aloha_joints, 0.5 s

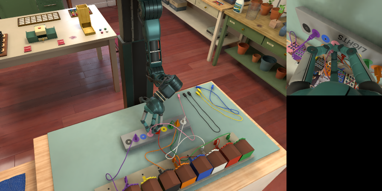R joints 6 15 110 -56 -95 -98, 503 -178 912, 37 -31 -87, 22 94 -25, 4, tips 0 -13 152, 4 2 151, -12 7 152. Torso joints 664. Base. Camera 1028 -444 1708, -66 28 -70, 39 92 0
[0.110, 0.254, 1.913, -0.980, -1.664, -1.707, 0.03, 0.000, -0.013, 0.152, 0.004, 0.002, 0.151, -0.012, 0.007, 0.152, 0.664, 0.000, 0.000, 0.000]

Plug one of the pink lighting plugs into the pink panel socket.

[0.142, 0.263, 1.873, -0.921, -1.660, -1.700, 0.03, 0.000, 0.005, 0.143, -0.016, -0.009, 0.136, 0.009, -0.005, 0.138, 0.664, 0.000, 0.000, 0.000]
